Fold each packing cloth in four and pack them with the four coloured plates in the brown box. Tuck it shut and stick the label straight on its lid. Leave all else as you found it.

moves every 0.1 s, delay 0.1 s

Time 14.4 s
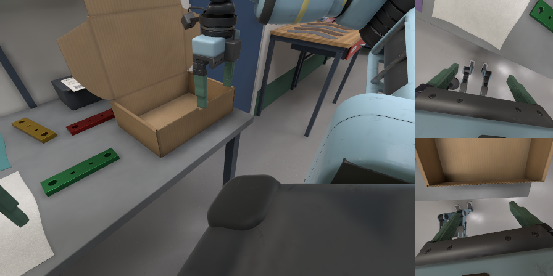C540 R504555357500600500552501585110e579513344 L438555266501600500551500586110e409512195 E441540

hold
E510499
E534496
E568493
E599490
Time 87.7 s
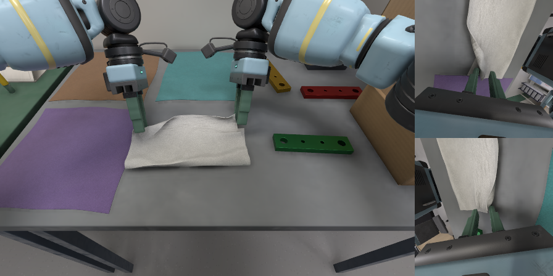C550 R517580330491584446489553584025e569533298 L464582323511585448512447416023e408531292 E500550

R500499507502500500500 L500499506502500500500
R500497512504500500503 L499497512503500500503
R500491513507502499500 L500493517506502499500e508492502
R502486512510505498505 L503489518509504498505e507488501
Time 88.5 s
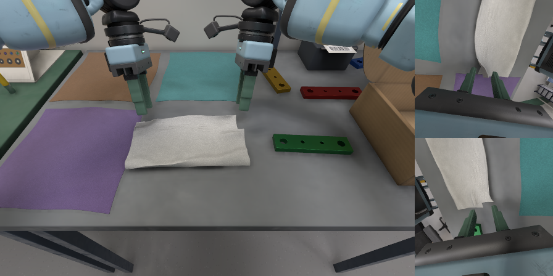C550 R518572335490593464501536593035e573525296 L466574333511592462501462407035e412525292 E500550

R502492493508514498500 L511490505509515496500
R502494491507515498500 L512494504508515496500
R502496489507516499500 L512496503507516497500
R502496487507516499503e520486490 L511496501507516497503
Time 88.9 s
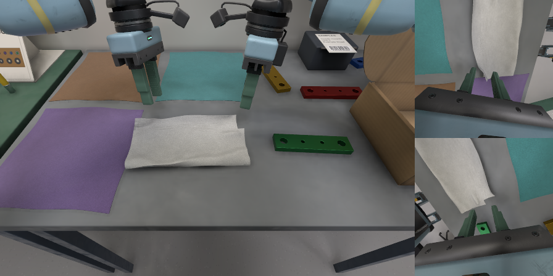C550 R519568331488597481526522594035e586519292 L472569335509596474475477406035e415522292 E500550

R503496485507516499500 L512496501507516497500
R503496483507516499500 L512496501506516497504
R504498482506515498500 L512498500506516497500
R504498481506515498500 L512499499507516497500e500497499
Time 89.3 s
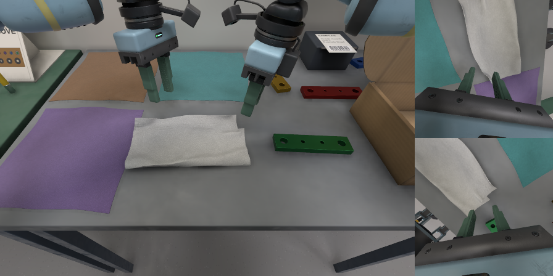C550 R520566326486599494546512588038e593514288 L476568335508598481454486412039e416522293 E500550

R504498480506515499500 L512499498507515497500e500496499
R504498480506514499500 L512499497506514497500e501498500
R503499484505511499500 L509500497504511497500
R502500490503507499500 L505500498502506498500
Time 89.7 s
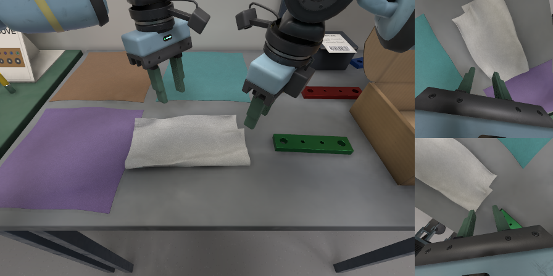C550 R522566317489599506565502576038e599509283 L482567335509599489435497424039e416521293 E500550

R501500495 L502500499501503499500
L501500500
hold
hold
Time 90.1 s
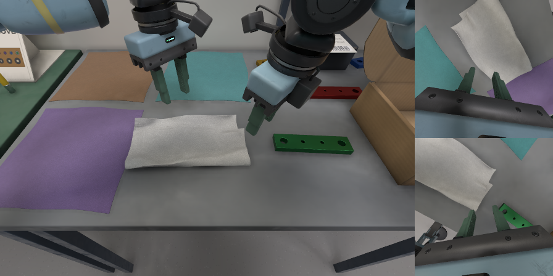C550 R523566315490599510569500572038e600508282 L483567334510599490430500429039e416521293 E500550

R498501500499498500500 L498500501500502500500
R497502501499495499500 L496501501500506500500
R496504501499491497500 L493502502499511500500
R495506501498487496500e490501506 L491503502499515500500
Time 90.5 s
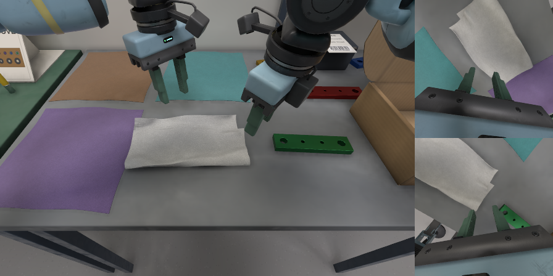C550 R522566315491599508565500576038e600508282 L482568334510599489426500433039e416521293 E500550

R494509501498484496500e488502507 L490504501499517500500
R493512501498483496500 L489504500499518499497
R493514500498483496500 L489505499499519499500
R493515500498484497500 L489506498499519500500
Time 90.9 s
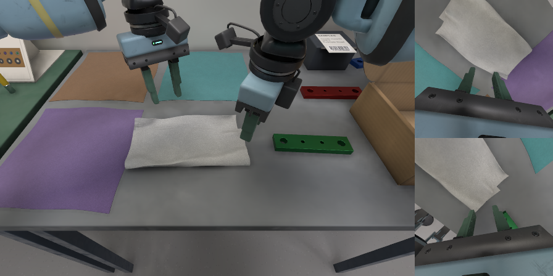C550 R519571315496600503545499589038e594510286 L477569335507599486411500455036e415524293 E500550

R493516500498484497500 L490507496499519500500e495503499
R493518500498484497500 L490507495499518500500e495501499
R493520500499484498500 L490508492500518500500
R493521500500485499500e492509506 L492508489500517500500
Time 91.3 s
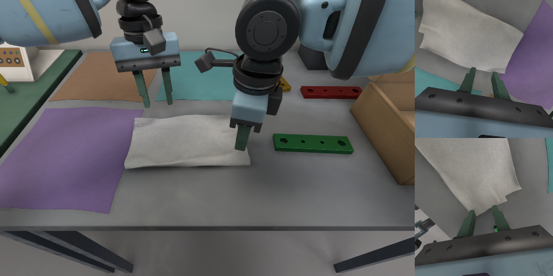C550 R516578315500600500522500597038e589514289 L473572333503598483402500482036e413525292 E500550

R495516500501489500500 L495506490500512500500
R497511499500493500500 L496504493500508500500
R499506499500496500500 L498503496
R499502500
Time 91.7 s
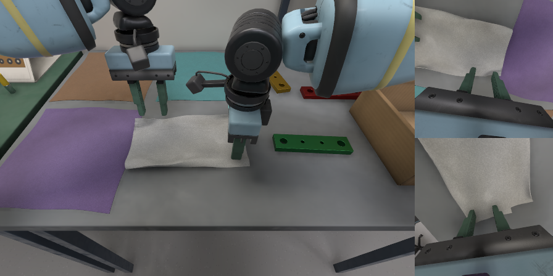C550 R514584315500600500508500600038e587518292 L471575329500599483400500499036e409527292 E500550

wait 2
R500502500
hold
R503502500
R509502501
R515502501
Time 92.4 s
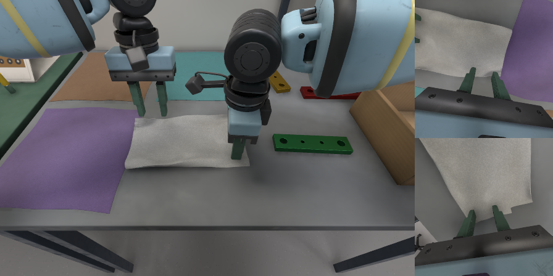C550 R514584315500600500507500600038e587518292 L471575329500599483400500498036e409527292 E500550

R517502501
R517502501
R516502501
R513502501
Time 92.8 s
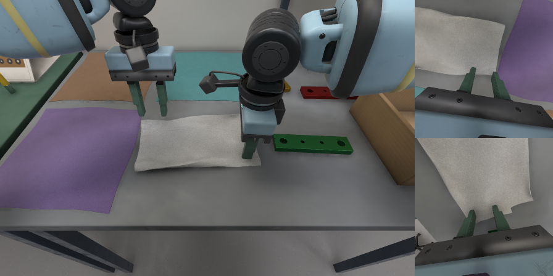C550 R520584316500600500507500600038e593519290 L471575329500599483400500498036e409527292 E500550

R507502501
hold
hold
R501495499500502500500 L500500500
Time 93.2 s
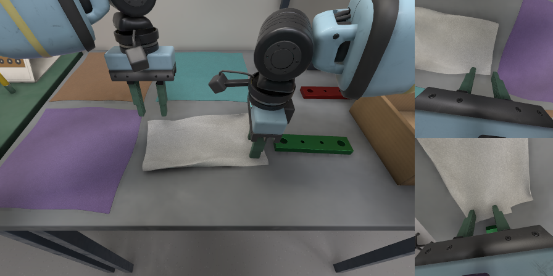C550 R523584316500600500507500600038e595519289 L471575329500599483400500498036e409527292 E500550

R499488498500504500500e499489497 L500500499
R495482496500508500500 L498501497500499500500
R492480493500512501500 L497501496501498500500
R490482491501515502500 L497502496501497500500
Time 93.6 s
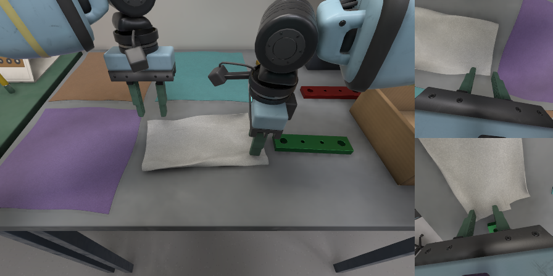C550 R522579314500600500515500599038e594514287 L470575328500599483400500497036e407527291 E500550

R488486490501518502500 L498502496501497500503
R486489490501519502500 L499503496
R485490490501518503500 L499503497500499500500
R483492490501518503500e490488499 L499504497501499500500
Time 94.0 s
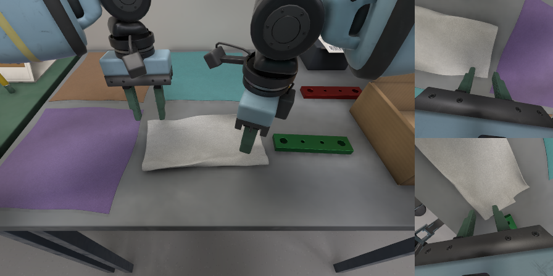C550 R517573311498600502538499593038e593511287 L469576327501599484400500494039e406527290 E500550

R483493490501519502500 L499504497501499500500
R482495491501519502500 L499505497
R480496492501518503497 L500505498
R479498494501518502500 L500506498500499500500
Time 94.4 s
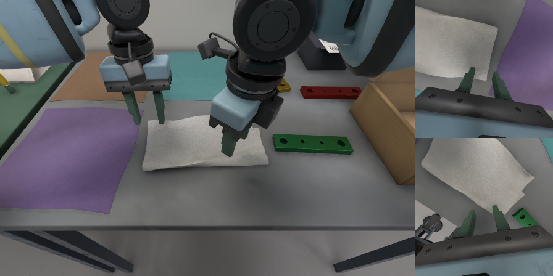C550 R510570306495600505562499578038e588506287 L469578325501599485400500493039e404528290 E500550

R478499495501519502500 L500506498501499500500
R476501496501519501500e476489501 L499506499
R474502497501519501500 L500506499
R471504498501519501500 L500506499
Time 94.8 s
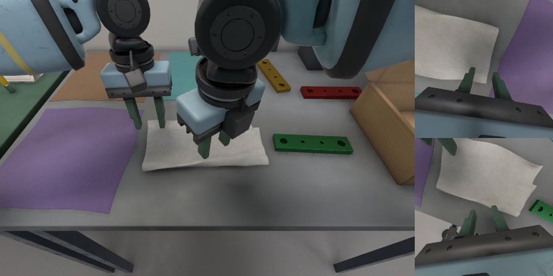C550 R500570304494599509581499558035e579503288 L469580325501599486400500492039e403529290 E500550

R470505499501518501500 L500505500
R469506499501518500500 L500505500
R468508499501519500500e462497499 L500505500
R469510500502519501500e463497497 L500506500
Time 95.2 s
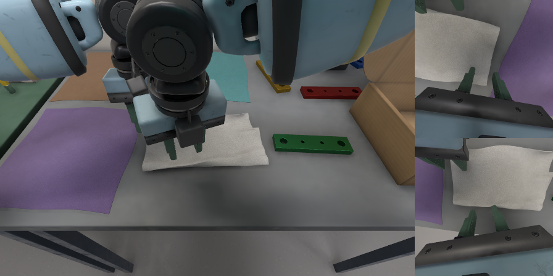C550 R487572303497599512594499533035e564501289 L469583324501599486400500492039e403531290 E500550

R470511501502517501500 L500506500
R474517502501511500500 L500505500
R480523502500505500500 L500505500
R489522502 L500504500
